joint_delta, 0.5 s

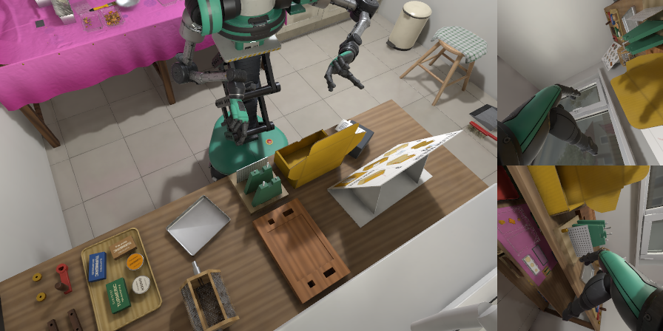R joints -1 22 -18 135 -17 -88 -4, 415 -243 919, 15 -56 -82, 97 25 1, 96, tips 15 -12 123, 24 105 124, 6 106 125, -10 40 66, -21 39 60. L joints 55 65 -53 122 18 -8 -19, 562 115 1177, 99 -13 -7, 11 97 -21, 96, tips 15 12 123, 24 -105 124, 6 -106 125, -10 -40 67, -21 -39 60. Torso joints 299. Base. Camera 1141 -500 1883, -49 23 -84, 38 92 3

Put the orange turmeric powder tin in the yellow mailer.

Rt500500500m499500500r500500500l500500500 L616316311461709217518500t500500500i500500500m500500500r500500500l500501501
